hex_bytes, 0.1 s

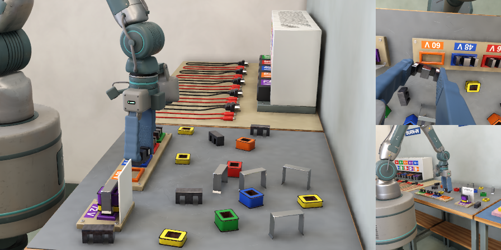R -95 410 1140, 0 100 0, 37 0 93, 54. Camera 481, 0 29 96, 100 0 0

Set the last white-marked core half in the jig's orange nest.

85480B8387FF7FC747AA5
